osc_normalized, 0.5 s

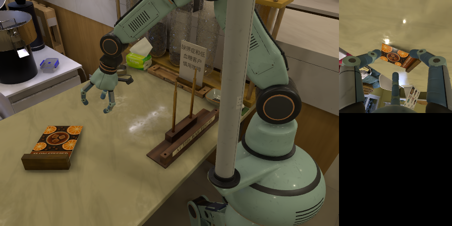R 353 452 183, 15 30 -94, -82 58 6, 71, tips 0 -44 146, 38 22 146, -38 22 147. Base. Camera -435 560 749, 69 -36 -63, -43 -90 3

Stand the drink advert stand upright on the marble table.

[-0.276, 0.714, -0.132, 0.033, 0.037, 0.178, -0.01, 0.000, 0.000, 0.000, 0.000, 0.000, 0.000, 0.000, 0.000, 0.000, 0.000, 0.000, 0.000]
